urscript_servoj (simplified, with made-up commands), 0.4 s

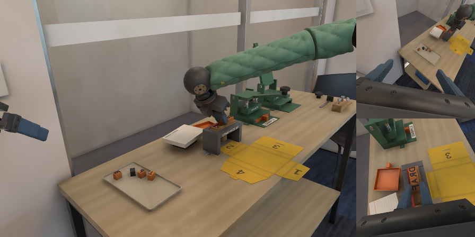R joints 112 36 -116 102 -101 101 137, 813 -250 110, 16 -58 -80, -97 -26 0, 21. L joints 37 57 4 131 -93 91 6, 614 365 300, 59 -50 -63, -67 -74 -4, 110. Torso joints 503. Camera 99 313 478, 82 -44 -37, -49 -87 -4
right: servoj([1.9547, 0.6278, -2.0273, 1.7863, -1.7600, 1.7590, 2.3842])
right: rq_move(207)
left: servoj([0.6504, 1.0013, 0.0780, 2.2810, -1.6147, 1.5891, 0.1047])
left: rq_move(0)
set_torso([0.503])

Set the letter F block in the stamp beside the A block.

right: servoj([1.9541, 0.6256, -2.0273, 1.7842, -1.7584, 1.7615, 2.3840])
right: rq_move(181)
left: servoj([0.6497, 1.0012, 0.0789, 2.2803, -1.6143, 1.5889, 0.1038])
